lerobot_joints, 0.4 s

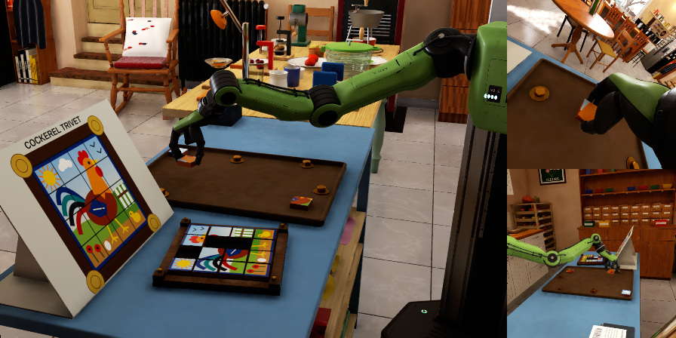R joints 48 44 56 -88 51, 547 -635 69, 0 0 -100, 16 -99 0, 40, tips 15 19 124, 24 73 125, 6 73 125, -10 41 57. Torso joints 587. Base. Camera 1562 373 605, -73 -57 -37, -62 79 1
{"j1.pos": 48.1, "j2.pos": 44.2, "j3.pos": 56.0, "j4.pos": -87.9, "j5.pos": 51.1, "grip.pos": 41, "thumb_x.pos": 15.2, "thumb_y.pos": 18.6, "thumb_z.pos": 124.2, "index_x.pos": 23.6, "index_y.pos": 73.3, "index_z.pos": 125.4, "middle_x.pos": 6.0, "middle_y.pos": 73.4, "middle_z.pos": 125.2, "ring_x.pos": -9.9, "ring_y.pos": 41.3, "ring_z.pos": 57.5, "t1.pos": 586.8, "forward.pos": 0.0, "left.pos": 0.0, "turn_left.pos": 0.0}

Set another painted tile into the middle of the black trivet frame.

{"j1.pos": 47.3, "j2.pos": 46.0, "j3.pos": 55.3, "j4.pos": -88.7, "j5.pos": 53.6, "grip.pos": 26, "thumb_x.pos": 16.2, "thumb_y.pos": 30.6, "thumb_z.pos": 122.2, "index_x.pos": 22.8, "index_y.pos": 67.4, "index_z.pos": 124.5, "middle_x.pos": 6.0, "middle_y.pos": 68.2, "middle_z.pos": 124.0, "ring_x.pos": -9.9, "ring_y.pos": 41.5, "ring_z.pos": 57.1, "t1.pos": 586.8, "forward.pos": 0.1, "left.pos": 0.0, "turn_left.pos": 0.0}
